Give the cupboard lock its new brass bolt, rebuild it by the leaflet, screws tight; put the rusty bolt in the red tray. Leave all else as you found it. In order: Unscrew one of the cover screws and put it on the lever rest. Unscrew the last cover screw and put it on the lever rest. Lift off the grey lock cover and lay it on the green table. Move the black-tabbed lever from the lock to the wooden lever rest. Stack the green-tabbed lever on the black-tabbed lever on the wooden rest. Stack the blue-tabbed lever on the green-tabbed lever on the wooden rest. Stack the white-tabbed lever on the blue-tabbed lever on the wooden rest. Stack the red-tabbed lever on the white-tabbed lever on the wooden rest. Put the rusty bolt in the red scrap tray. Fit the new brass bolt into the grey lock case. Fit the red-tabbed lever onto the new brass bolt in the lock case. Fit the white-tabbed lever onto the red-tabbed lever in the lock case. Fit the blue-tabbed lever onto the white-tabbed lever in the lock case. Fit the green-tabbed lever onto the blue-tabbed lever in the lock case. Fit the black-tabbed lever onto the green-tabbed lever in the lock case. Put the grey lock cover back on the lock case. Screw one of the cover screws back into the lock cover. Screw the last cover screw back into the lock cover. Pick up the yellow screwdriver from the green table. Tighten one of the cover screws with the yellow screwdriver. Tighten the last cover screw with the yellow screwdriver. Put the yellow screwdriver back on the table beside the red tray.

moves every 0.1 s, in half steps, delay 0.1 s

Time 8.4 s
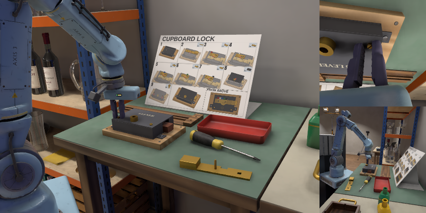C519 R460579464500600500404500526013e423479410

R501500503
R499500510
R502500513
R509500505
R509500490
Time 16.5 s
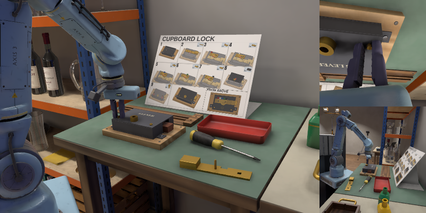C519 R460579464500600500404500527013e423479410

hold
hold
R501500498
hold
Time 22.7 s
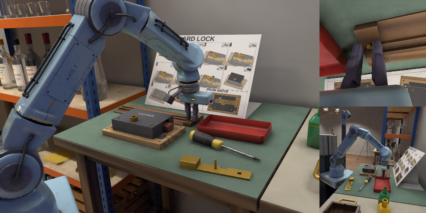C519 R518590477500600500418500558015e464500430

R497482503
R493460502
R489432495500502500503
R477420478500504500500
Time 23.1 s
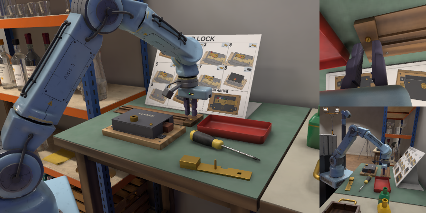C519 R517584477500600500418500558015e462499430

R449442449500508500500
R424474426500512500500
R413490417500514500500
R415496417500512500500
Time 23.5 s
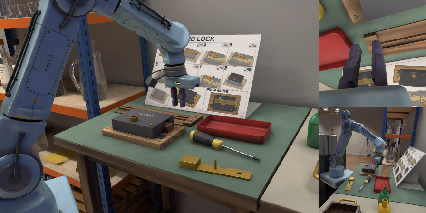C519 R507573467500600500422500563018e450489421

R420500421499512502500
R429500432499510502500
R450500451500508500500
R470500470500506500500
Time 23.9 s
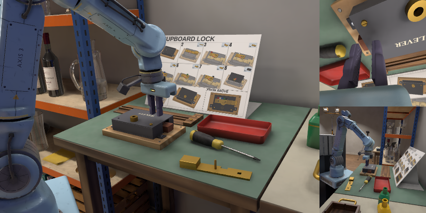C519 R488573449500600500429500570018e432481410

R486500485
R495500496
hold
hold
hold
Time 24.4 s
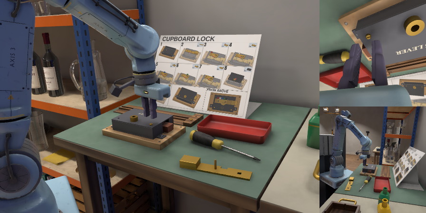C519 R485573446500600500430500571018e428480407

hold
R503500499
hold
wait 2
R499510502
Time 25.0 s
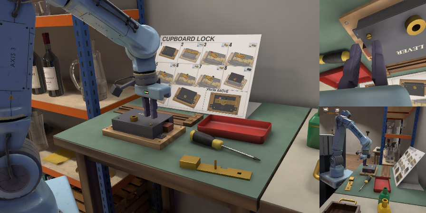C519 R486573446500600500430500571018e428480407

R499520502
R501528503
R500528500
R503518497
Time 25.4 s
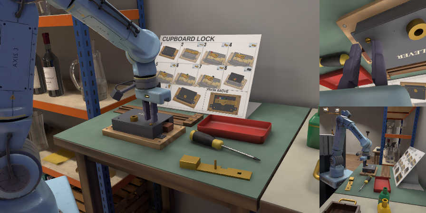C519 R486577447500600500430500571018e430480408

R504506495
hold
hold
R500500500500500500482
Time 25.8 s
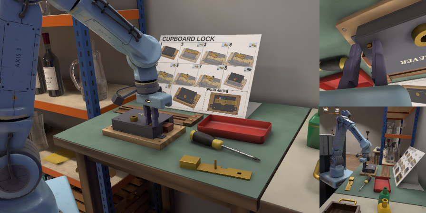C519 R486579446500600500430500571018e432481409

hold
hold
hold
hold
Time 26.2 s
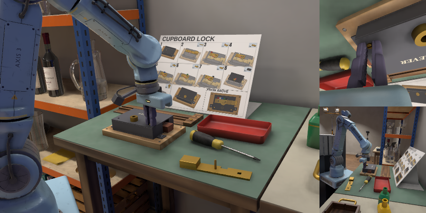C519 R486579446500600500430500571008e432481409

hold
hold
hold
R500500500500476500500
R500500500500450500500
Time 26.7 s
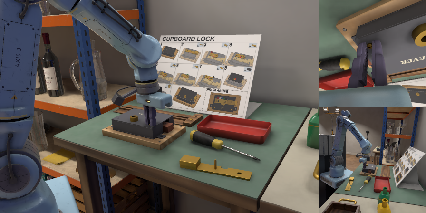C519 R486579446500600500428500570008e432481409

R499500497500430500500
R499500497500416500500
R499500497500414500500
R501500498500422500500
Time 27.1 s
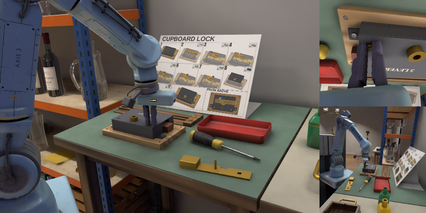C519 R486579445500600500402500521008e432481408

R501500498500452500500
hold
hold
hold
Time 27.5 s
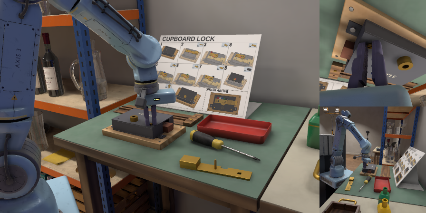C519 R486579445500600500400500492008e432481407

R500500500500500500510
R500500500500500500505
hold
hold
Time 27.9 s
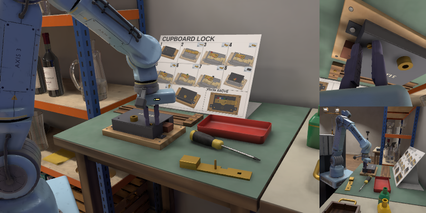C519 R486579445500600500400500492013e432481407

R499500504
R495500511
R498500512
R508500507
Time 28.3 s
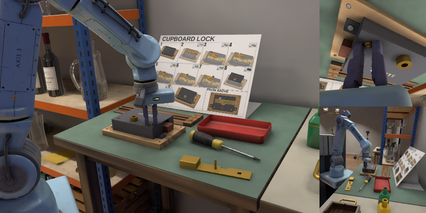C519 R485579446500600500400500492013e432481408

R513500493
R511500476
R506500468
R494500477
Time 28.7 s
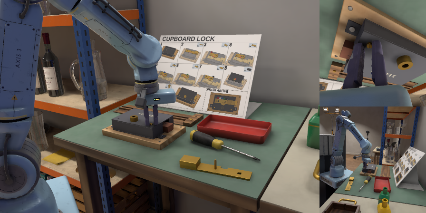C519 R486579444499600500400499492013e432481408

R487500502
R487500527
R500500534
R512500521
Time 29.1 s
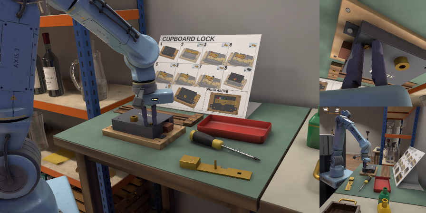C519 R485579446500600500400500492014e431480407

R516500496
R513500473
R505500464
R493500475
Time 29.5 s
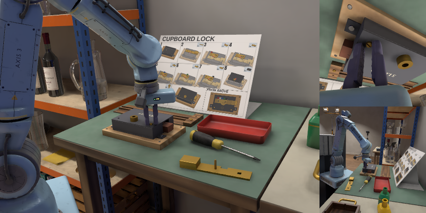C519 R486579445499600500400499492013e432481408

R487500500
R488500526
R500500534
R512500521
